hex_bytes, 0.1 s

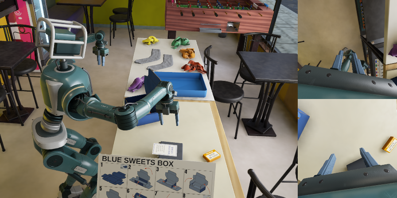R 132 846 1101, 17 98 -6, 94 -18 -29, 72. L -324 827 1761, -3 100 -5, 85 0 -52, 26. Base. Camera 964, 2 54 84, 100 -3 0

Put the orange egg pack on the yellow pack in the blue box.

7C592F83A7FE88C8F55B0800800800800800800C3A800800800
